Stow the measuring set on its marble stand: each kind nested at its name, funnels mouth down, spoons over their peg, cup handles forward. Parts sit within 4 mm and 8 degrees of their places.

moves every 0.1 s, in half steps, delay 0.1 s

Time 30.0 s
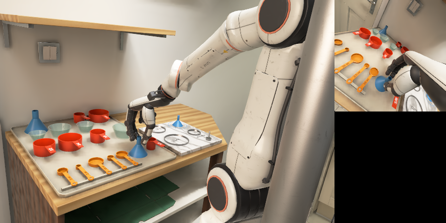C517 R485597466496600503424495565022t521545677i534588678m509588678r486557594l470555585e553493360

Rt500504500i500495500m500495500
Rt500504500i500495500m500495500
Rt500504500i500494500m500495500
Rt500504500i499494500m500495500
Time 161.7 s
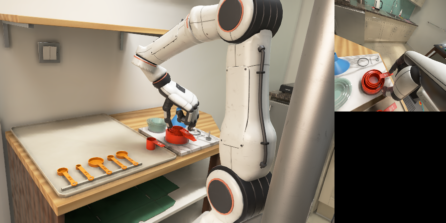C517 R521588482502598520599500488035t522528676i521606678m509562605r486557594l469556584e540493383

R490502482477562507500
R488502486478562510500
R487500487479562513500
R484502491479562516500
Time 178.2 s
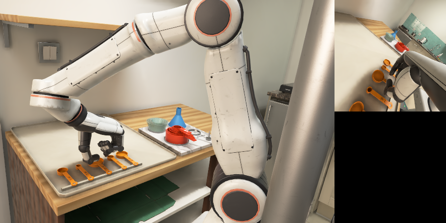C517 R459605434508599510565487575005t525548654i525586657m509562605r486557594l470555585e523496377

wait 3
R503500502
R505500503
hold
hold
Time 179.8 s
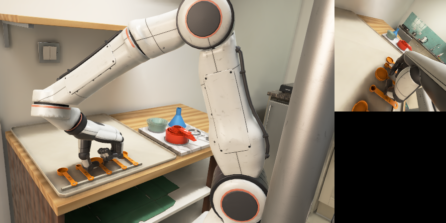C517 R459612435508599509565487575005t525548654i525586657m509562605r486557594l470555585e520497378

hold
hold
hold
Rt499505500i500495500
hold
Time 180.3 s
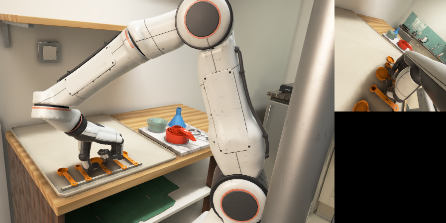C517 R459613435508599509565488575004t524549654i525585657m509562605r486557594l470555585e520497378

Rt500504500i500495500
Rt501503500i501495500
Ri501495500
Rt500499500i500499499
Rt500501499i500497498m500500498r500500497l500500498
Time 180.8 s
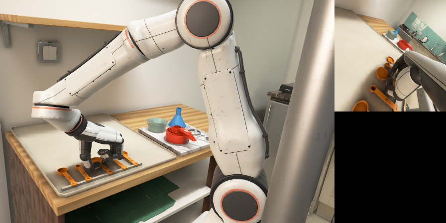C517 R459612435508599509565488575000t524553655i526580658m509562605r486557594l470555585e520497378

Rm500499495r500500496l501500496
Rt500503499r500500496
Rm500500495r500500496l501501496
Rm500500495r500500496l501501496
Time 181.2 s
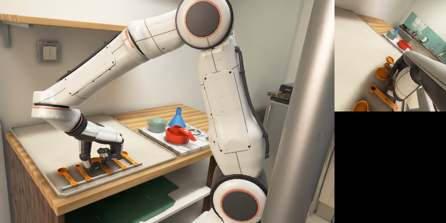C517 R459612435508599509565488575000t524553654i526579657m509561600r486557589l470556580e520497378

Rr500500496l500501497
Rm500501497r500501497l500501498
R503496499
R503486499m500501498r499502498l500501499
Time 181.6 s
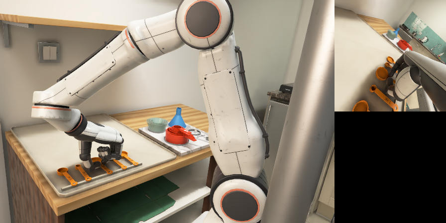C517 R459612435508599509565488575000t524553654i526579657m509562595r486558585l470557577e520497378

R508464507
R518436517
R537418531500502500500
R558412551
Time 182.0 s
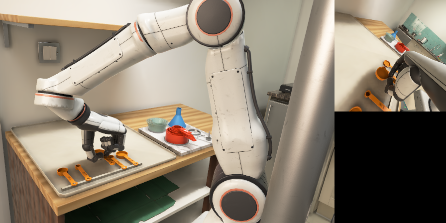C517 R461603437508599509565488575000t524553654i526579657m509562594r486559584l469558576e524495377

R576424568
R589444578
R596466585501502498500
R596484585
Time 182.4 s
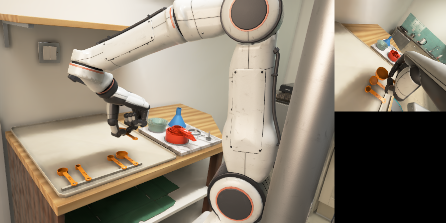C517 R480588454507599508566489574000t524553654i526579657m509562594r486559584l469558576e543492374

R598496586
R595500583504502498500
R598500586504504498500
R596500585
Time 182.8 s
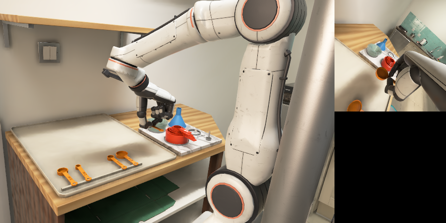C517 R499587471507599508567489574000t524553654i526579657m509562594r486559584l469558576e547492372

R595500583
R596500585504502498500
R595500586
R594500585504502498500
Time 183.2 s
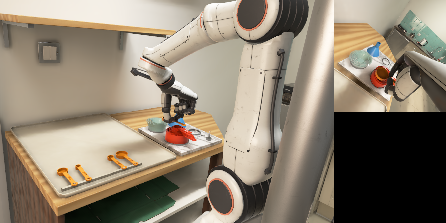C517 R519587489507599507567490573000t524553654i526579657m509562594r486559584l469558576e547492373

R593508582
R595522583505502499500
R581536571
R564546556504502498500
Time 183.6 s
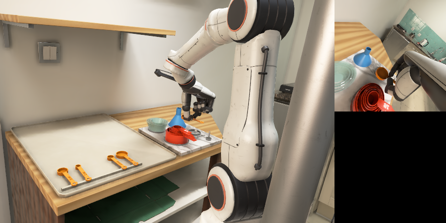C517 R541591509507599507568490572000t524553654i526579657m509562594r486559584l469558576e544493384

R544542540
R525530521
R509512508
R502504501
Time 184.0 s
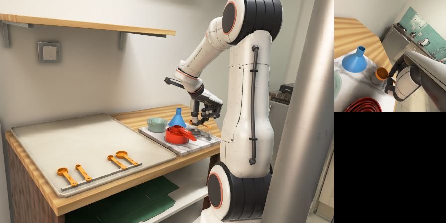C517 R547598515508599508568489572000t524553654i526579657m509562594r486559584l469558576e544494390

hold
hold
hold
hold
hold
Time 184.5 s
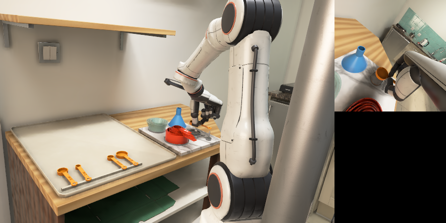C517 R547598515508599509568488572000t524553654i526579657m509562594r486559584l469558576e544494390

hold
R499498497
hold
R499500497
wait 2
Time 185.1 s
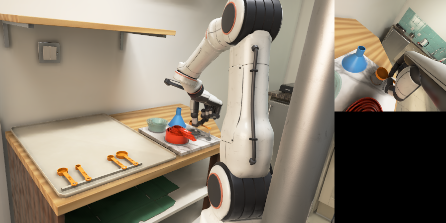C517 R547598514508599509569488572000t524553654i526579657m509562594r486559584l469558576e544494390

R501502498506498497500
R502508497511494493500
R502510497
R499510497
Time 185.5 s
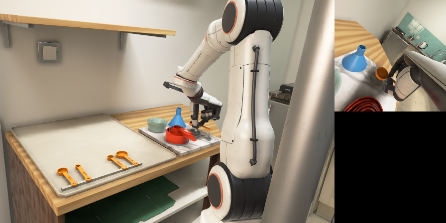C517 R548599514511598514566482573000t524553654i526579657m509562594r486559584l469558576e544494389

R500514500
R500516500
R501516498
R499516497
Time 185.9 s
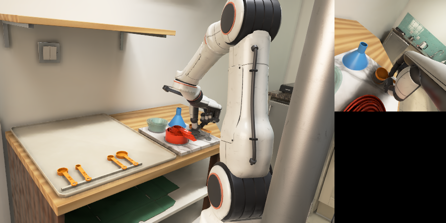C517 R548603515511598514566482573000t524553654i526579657m509562594r486559584l469558576e543494390

R499516497
R500516500
R500518500
R501516498
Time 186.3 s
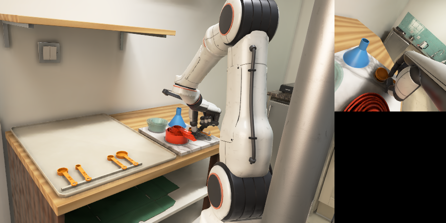C517 R548607515511598514566482573000t524553654i526579657m509562594r486559584l469558576e543495393

R501508498
hold
hold
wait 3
Rt499500500i500499500
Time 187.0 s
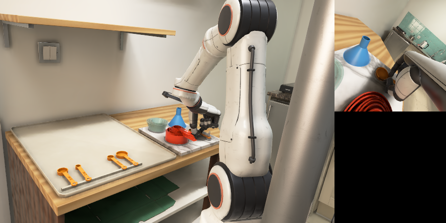C517 R548608515511598514566482573000t524553654i526579657m509562594r486559584l469558576e543495394

Rt500499500i500501500
Rt500498500i500502500
Rt500497500i499503500
Rt500497500i499504500
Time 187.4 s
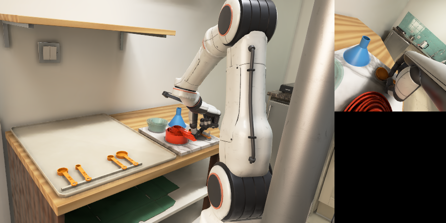C517 R548608515511598514566482573000t524552654i526581657m509562594r486559584l469558576e543495394

Rt500496500i499504500
Rm500500502r500499502l500499502
Ri500502500m500499506r500500503l501498504
Rm500499507r500500503l501498504
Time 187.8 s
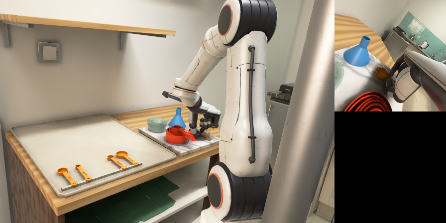C517 R548608515511598514566482573005t524548654i525585657m509562595r486558585l469557577e543495394

Rm500500507r500500503l501498504
Rm500500503r500500503l500500502
Rm500500503r500500503l500500503
Rm499500503r500500503
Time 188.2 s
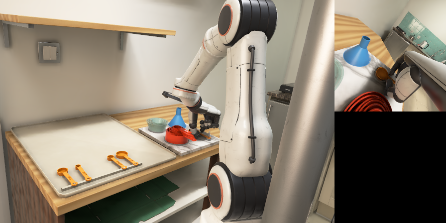C517 R548608515511598514566482573005t524547654i525586657m509561603r486558590l469555582e543495394

R499496497r500500503l501500502
R499490497m500501501r500499502
R501480498r500499502
R500466500
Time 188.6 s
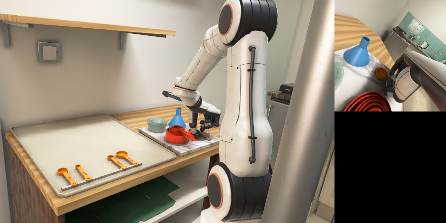C517 R548607514511598514566482573005t524547654i525586657m509562605r486558593l470555584e543495393

R500466500
R500476500
R500486500
hold
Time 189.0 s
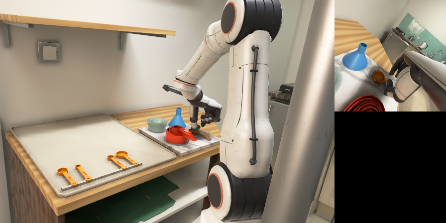C517 R548601515511598514566482573006t524547654i525586657m509562605r486557594l470555584e544494390

hold
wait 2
Re499492502
Re499486506
R501498498e498484508
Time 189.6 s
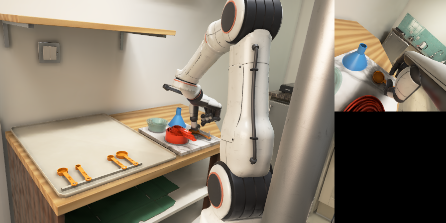C517 R548601515511598514566482573006t524547654i525586657m509562605r486557594l470555584e544494390

hold
hold
hold
hold
hold
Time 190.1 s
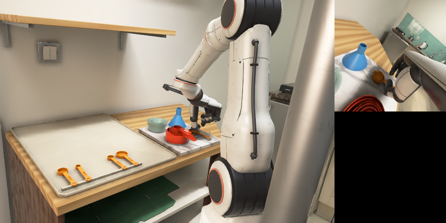C517 R548601514511598514566482573006t524547654i525586657m509562605r486557594l470555584e543492391

B499496500
B496489500
B493479500
B490470500
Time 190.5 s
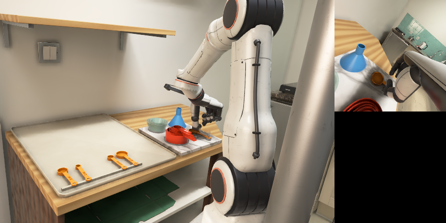C517 R550601516512598514566482573006t524547654i525586657m509562605r486557594l470555584e545492392

B488461500
B485454500
B483447500
B482443500
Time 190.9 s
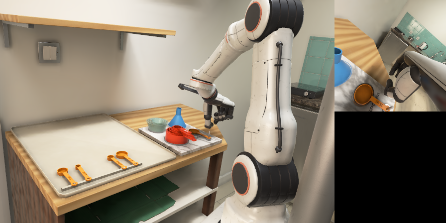C517 R566601526512598514566482573006t524547654i525586657m509562605r486557594l470555584e559492401

B480438500
B479435500
B479435500
B479435500
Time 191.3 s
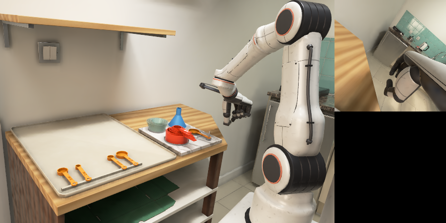C517 R590601541511598514566482573006t524547654i525586657m509562605r486557594l470555584e583492416

B480436500
B481440500
B482444500
B484449500
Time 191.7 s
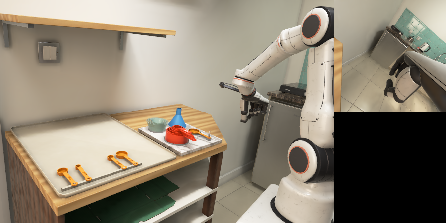C517 R617601558511598514566482573006t524547654i525586657m509562605r486557594l470555584e612492434

B486455500
B488463500
B491472500
B494481500
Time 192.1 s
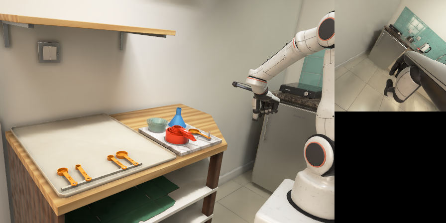C517 R631601566511598514566482573006t524547654i525586657m509562605r486557594l470555584e625492442

B497491500
hold
hold
hold
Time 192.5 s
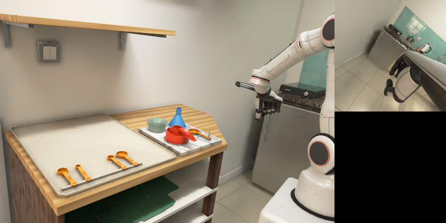C517 R633601568511598514566482573006t524547654i525586657m509562605r486557594l470555584e629492445

hold
R496488495500498500500
R487474490500494500500
R472454477500484500500
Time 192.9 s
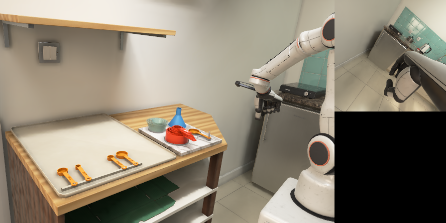C517 R633599568511598514565482574006t524547654i525586657m509562605r486557594l470555584e629492444

R453446461500472500500
R430458445499458502500
R412478432497448501500
R400492425497442501500
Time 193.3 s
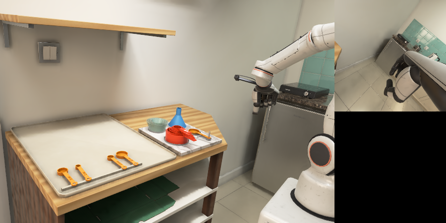C517 R618590557507598517541482590006t524547654i525586657m509562605r486557594l470555584e634489425

R397498423496440502500
R398502424496440502500
R398502424498440503500
R404500427497444505500
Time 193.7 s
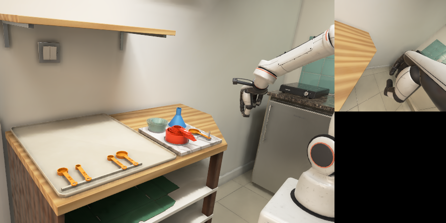C517 R598590543502598518503482598006t524547654i525586657m509562605r486557594l470555584e638490414

R408500432495446504500
R414502440496450502500
R421502444496454502500
R426502448495458504500
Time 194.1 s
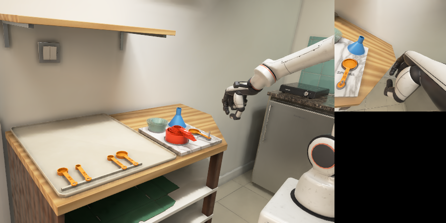C517 R577589527495599516463483591006t524547654i525586657m509562605r486557594l470555584e644491406

R425502447495458504500
R425500447496458502500
R425500447496458502500
R420498443496454502500
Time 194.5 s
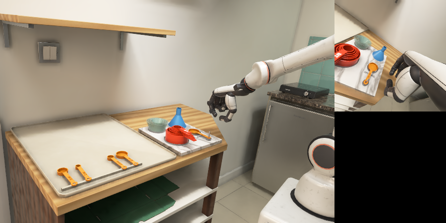C517 R564590518492599513440485578006t524547654i525586657m509562605r486557594l470555584e645491407

R413498439496452502500
R408498435496448502500
R402498431496444502500
R396498425495440504500
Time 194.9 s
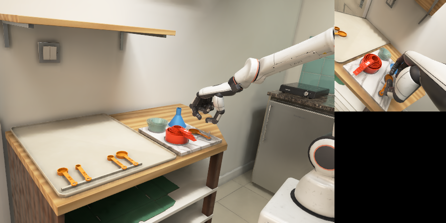C517 R542590502489599508412487546006t524547654i525586657m509562605r486557594l470555584e642490414

R394500424495440504500
R395500427496440502500
R393498426496438502500
R396498428495440504500
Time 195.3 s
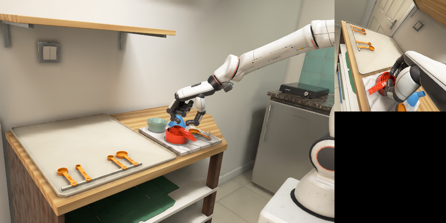C517 R522590488488599503401488509006t524547654i525586657m509562605r486557594l470555584e635489423

R394498424495440504500
R396502425496442502500
R395506427496440502500
R396522428496440502500
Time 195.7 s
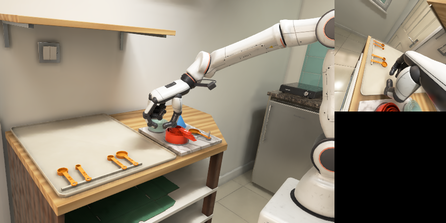C517 R499590472489599497407489466006t524547654i525586657m509562605r486557594l470555584e618491435

R396542428496442502500
R412556437497450501500
R430560450497460501500
R451550464496472502500
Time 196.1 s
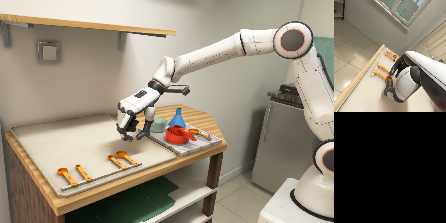C517 R478599457492599493428490431006t524547654i525586657m509562605r486557594l470555584e594501444

R474530480498486503500
R491512492498496503500
hold
hold
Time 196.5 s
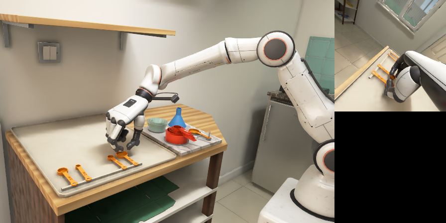C517 R473605453493599491435489425006t524547654i525586657m509562605r486557594l470555584e584508447

R502498501499500502500
hold
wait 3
R503498502
R505496503
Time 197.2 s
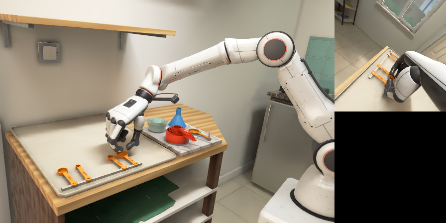C517 R473605453492599491435488425006t524547654i525586657m509562605r486557594l470555584e583509447

hold
hold
hold
R508502498
R511504497
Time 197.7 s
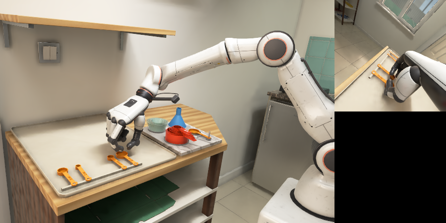C517 R473605453492599491435488425006t524547654i525586657m509562605r486557594l470555584e584508447

R515512495499500502500
R516522493
R512528495
R507524500
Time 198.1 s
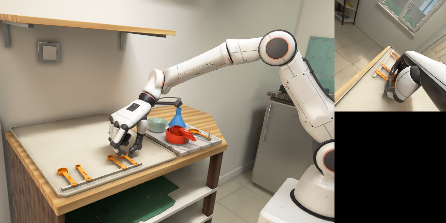C517 R476609452491599490435487425006t524547654i525586657m509562605r486557594l470555584e585508447

R504516500
R503508499
R503502499
hold
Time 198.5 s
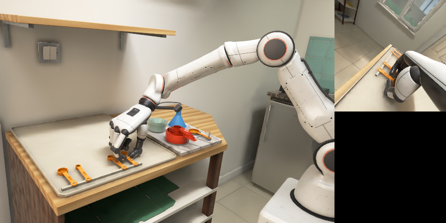C517 R476612452491599490435487425006t524547654i525586657m509562605r486557594l470555584e584508447

hold
R502496501
hold
hold
Rt500505500i500494499
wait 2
